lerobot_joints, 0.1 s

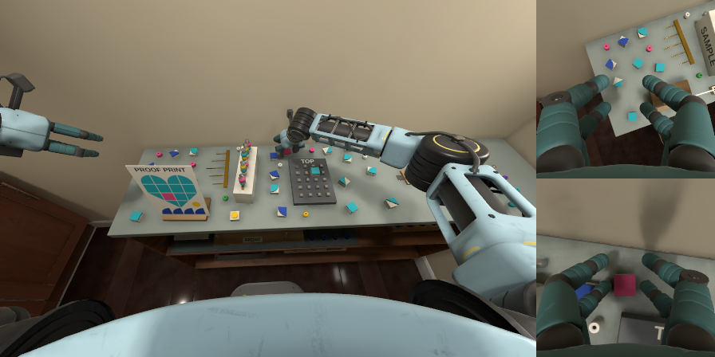R joints 75 27 -93 77 54 -58 143, 633 -103 41, 49 7 -87, 14 -99 0, 36, tips 19 -26 131, 19 26 131, -19 26 131, -19 -26 131. L joints 44 109 -37 118 -72 59 -95, 448 404 264, 50 -18 -85, -34 -94 0, 36, tips 19 26 131, 19 -26 131, -19 -26 131, -19 26 131. Torso joints 734. Base. Head -3 56. Camera 124 -2 572, 55 -3 -83, -5 -100 0
{"right_j1.pos": 74.7, "right_j2.pos": 27.0, "right_j3.pos": -92.6, "right_j4.pos": 77.3, "right_j5.pos": 54.3, "right_j6.pos": -57.6, "right_j7.pos": 143.1, "right_grip.pos": 32, "right_thumb_x.pos": 18.6, "right_thumb_y.pos": -26.0, "right_thumb_z.pos": 131.2, "right_index_x.pos": 18.6, "right_index_y.pos": 25.9, "right_index_z.pos": 131.4, "right_middle_x.pos": -18.6, "right_middle_y.pos": 25.7, "right_middle_z.pos": 131.3, "right_ring_x.pos": -18.6, "right_ring_y.pos": -25.9, "right_ring_z.pos": 131.3, "left_j1.pos": 44.2, "left_j2.pos": 108.9, "left_j3.pos": -37.3, "left_j4.pos": 118.4, "left_j5.pos": -71.7, "left_j6.pos": 58.9, "left_j7.pos": -94.8, "left_grip.pos": 32, "left_thumb_x.pos": 18.6, "left_thumb_y.pos": 26.1, "left_thumb_z.pos": 131.1, "left_index_x.pos": 18.6, "left_index_y.pos": -25.9, "left_index_z.pos": 131.1, "left_middle_x.pos": -18.6, "left_middle_y.pos": -25.9, "left_middle_z.pos": 131.1, "left_ring_x.pos": -18.6, "left_ring_y.pos": 25.9, "left_ring_z.pos": 131.1, "t1.pos": 733.9, "forward.pos": 0.0, "left.pos": 0.0, "turn_left.pos": 0.0, "pan.pos": -2.9, "tilt.pos": 56.2}

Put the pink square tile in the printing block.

{"right_j1.pos": 73.6, "right_j2.pos": 26.6, "right_j3.pos": -92.8, "right_j4.pos": 76.4, "right_j5.pos": 53.5, "right_j6.pos": -56.5, "right_j7.pos": 143.2, "right_grip.pos": 32, "right_thumb_x.pos": 18.6, "right_thumb_y.pos": -25.6, "right_thumb_z.pos": 131.2, "right_index_x.pos": 18.6, "right_index_y.pos": 25.9, "right_index_z.pos": 131.3, "right_middle_x.pos": -18.6, "right_middle_y.pos": 25.6, "right_middle_z.pos": 131.3, "right_ring_x.pos": -18.6, "right_ring_y.pos": -25.6, "right_ring_z.pos": 131.3, "left_j1.pos": 44.2, "left_j2.pos": 108.9, "left_j3.pos": -37.3, "left_j4.pos": 118.4, "left_j5.pos": -71.7, "left_j6.pos": 58.9, "left_j7.pos": -94.8, "left_grip.pos": 33, "left_thumb_x.pos": 18.6, "left_thumb_y.pos": 26.3, "left_thumb_z.pos": 131.1, "left_index_x.pos": 18.6, "left_index_y.pos": -26.2, "left_index_z.pos": 131.2, "left_middle_x.pos": -18.6, "left_middle_y.pos": -26.2, "left_middle_z.pos": 131.2, "left_ring_x.pos": -18.6, "left_ring_y.pos": 26.2, "left_ring_z.pos": 131.2, "t1.pos": 733.9, "forward.pos": -0.1, "left.pos": 0.0, "turn_left.pos": 0.0, "pan.pos": -2.9, "tilt.pos": 56.2}
